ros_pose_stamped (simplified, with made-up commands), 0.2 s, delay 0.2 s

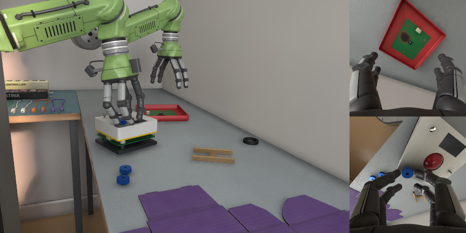R 378 46 92, 20 -1 -98, 6 100 0, 28, tips 19 -22 146, 18 22 146, -18 22 146, -18 -22 146. L 367 453 127, 0 0 -100, -85 53 0, 126, tips 18 73 147, 18 -73 147, -18 -73 147, -18 73 147. Base. Camera 632 -545 270, -22 94 -26, 97 24 4
right_pose: {position: {x: 0.3775, y: 0.0463, z: 0.0923}, orientation: {x: 0.031, y: 0.994, z: -0.004, w: 0.102}}
right_gripper: {position: 0.0282}
right_thumb: {thumb_x: 0.0187, thumb_y: -0.0218, thumb_z: 0.1461}
right_index: {index_x: 0.0184, index_y: 0.0224, index_z: 0.1462}
right_middle: {middle_x: -0.0184, middle_y: 0.0216, middle_z: 0.1464}
right_ring: {ring_x: -0.0184, ring_y: -0.0215, ring_z: 0.1463}
left_pose: {position: {x: 0.3668, y: 0.4532, z: 0.1270}, orientation: {x: -0.487, y: 0.874, z: -0.001, w: 0.001}}
left_gripper: {position: 0.1261}
left_thumb: {thumb_x: 0.0182, thumb_y: 0.0734, thumb_z: 0.1466}
left_index: {index_x: 0.0184, index_y: -0.0726, index_z: 0.1469}
left_middle: {middle_x: -0.0184, middle_y: -0.0725, middle_z: 0.1466}
left_ring: {ring_x: -0.0184, ring_y: 0.0728, ring_z: 0.1469}
base: {forward: 0.0000, left: 0.0000, turn_left: 0.000}

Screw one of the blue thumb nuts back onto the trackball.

right_pose: {position: {x: 0.3713, y: 0.0605, z: 0.0929}, orientation: {x: -0.437, y: 0.893, z: 0.047, w: 0.094}}
right_gripper: {position: 0.0281}
right_index: {index_x: 0.0184, index_y: 0.0223, index_z: 0.1463}
right_middle: {middle_x: -0.0184, middle_y: 0.0214, middle_z: 0.1463}
right_ring: {ring_x: -0.0184, ring_y: -0.0214, ring_z: 0.1462}
left_pose: {position: {x: 0.3669, y: 0.4533, z: 0.1268}, orientation: {x: -0.487, y: 0.874, z: -0.001, w: 0.001}}
left_thumb: {thumb_x: 0.0182, thumb_y: 0.0733, thumb_z: 0.1466}
left_index: {index_x: 0.0184, index_y: -0.0724, index_z: 0.1471}
left_middle: {middle_x: -0.0184, middle_y: -0.0724, middle_z: 0.1468}
left_ring: {ring_x: -0.0184, ring_y: 0.0729, ring_z: 0.1469}
